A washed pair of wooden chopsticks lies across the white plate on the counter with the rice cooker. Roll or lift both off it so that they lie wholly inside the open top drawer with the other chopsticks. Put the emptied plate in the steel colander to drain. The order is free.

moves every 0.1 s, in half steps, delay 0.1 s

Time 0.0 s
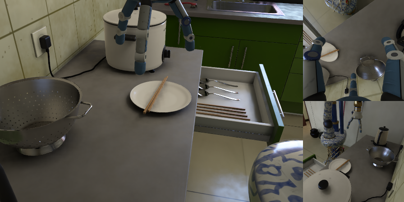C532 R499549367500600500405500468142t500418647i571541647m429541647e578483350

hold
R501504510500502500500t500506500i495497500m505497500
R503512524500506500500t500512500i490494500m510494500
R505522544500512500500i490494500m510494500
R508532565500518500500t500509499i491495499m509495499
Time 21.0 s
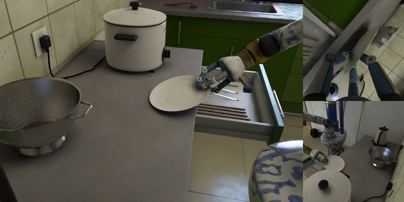C532 R540607440416550479451414488000t500490645i503502646m494502646e638527406

R441416470e469446480
R436418470499496503500e465452482
R431424467
R429428466501496502500
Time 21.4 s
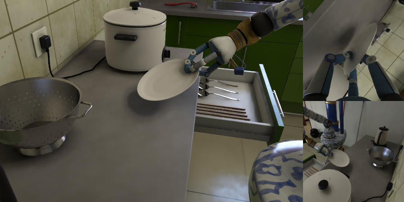C532 R527590433417551477450414487000t500490645i503502646m494502646e630514401

R426430464
R422434465500496500500
R419440462500496500500
R417446461500496500500
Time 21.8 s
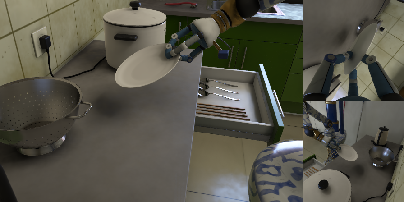C532 R511575425418552476450415485000t500490645i503502646m494502646e621505397

R414454458501496497500
R412462458501494497500
R409470457501494497500
R409476457501496497500
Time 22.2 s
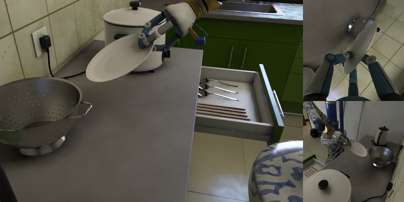C532 R493566416421555473448417482000t500490645i503502646m494502646e607500394

R407480456503496495500
R407482456503494495500
R405486456502494493500
R407488456503496491500
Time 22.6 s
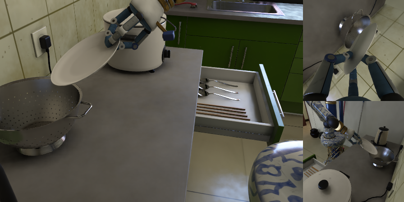C532 R473561405425559470445419478000t500490645i503502646m494502646e591500393

R409494457507496487500
R417500461508496485500
R432502469507498483500
R451504477508500485500
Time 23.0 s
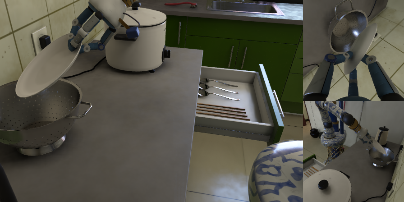C532 R453561396433568470438426473000t500490645i503502646m494502646e571502388

R473502487506500492500
R486500494501500497500
hold
hold
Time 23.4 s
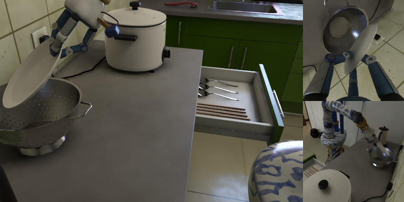C532 R446562392439574472432433470000t500490645i503502646m494502646e561505384

hold
R500498500501500502500
R500498500
hold
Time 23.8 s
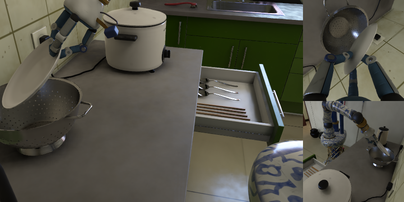C532 R446562392439574472432433470000t500490645i503502646m494502646e561505384

hold
hold
R500510500503500495500
R498526501505500488500
R496542499507500481500
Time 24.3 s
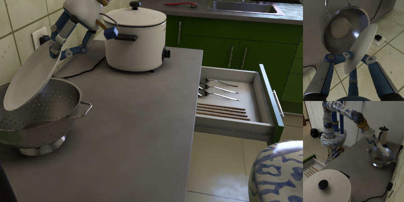C532 R446564392441576473430435468000t500490645i503502646m494502646e560506384

R497550499510500478500
R503552501509500482500
R508548504507500487500
R510538505504500492500
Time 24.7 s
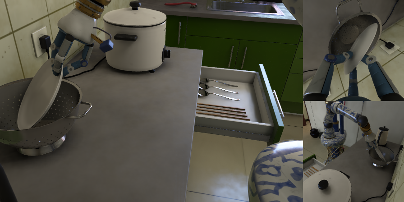C532 R446575392453585478422448465000t500490645i503502646m494502646e553510381

R509526501
R509518501
R508512504500502500500
R505508503
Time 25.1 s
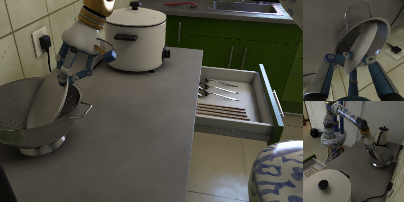C532 R448581393455587480421450464000t500490645i504502646m494502646e552511382

R503504501500500500500
R503500501
hold
hold
hold
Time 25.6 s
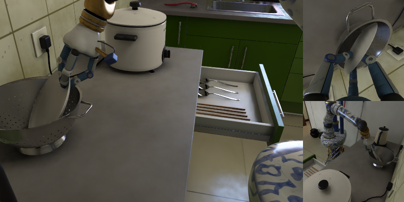C532 R448582393455587480421451464000t500490645i504502646m494502646e552511382

R500500500500500500500t500519487i473484475m526486477
R498498501t500499497i495497492m505498493
Rt500479501i523513500m478513501
R500494500t500473502i529517501m469519501
R502494499t500472503m472517503
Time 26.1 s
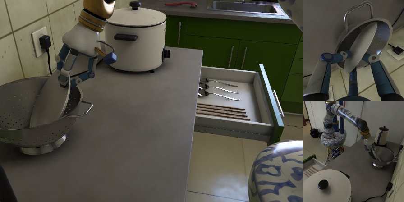C532 R448582393455587480421451464015t500480645i511506645m487507644e552511382

R500494500t500480501i520512501m482511501
R500494500t500490500
R500494500t500497500
R504492499
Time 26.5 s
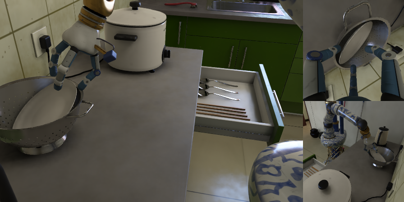C532 R448581393455587480421451464069t500456647i536521647m463521647e552511382

R507490502i501500500
R510482505t500501500
R514474506
R524458509
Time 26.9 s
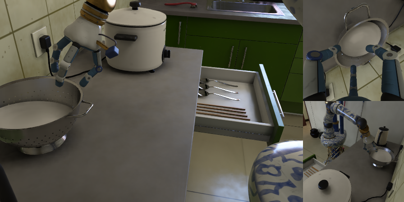C532 R449578394455587480421451464070t500457647i537522647m463521647e553510382

R534444515
R539434517
R541430519
R538436515
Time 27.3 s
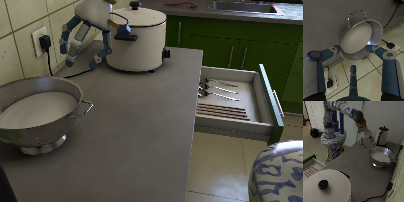C532 R456566397455587480421451464070t500457647i537521647m463521647e559504381

R531448511
R521466508
R512480505
R505490503
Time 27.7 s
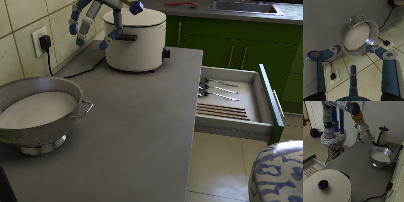C532 R462556400455587480421451464070t500457647i537521647m463521647e565500380

hold
hold
hold
hold
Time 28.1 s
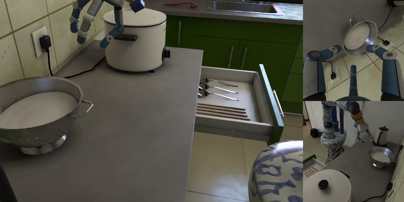C532 R463555400455587480421451464070t500457647i537521647m463521647e565500380

hold
hold
hold
hold
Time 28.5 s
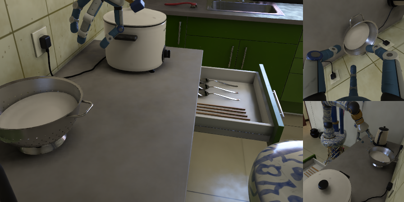C532 R463555400455587480421451464070t500457647i537521647m463521647e565500380

done
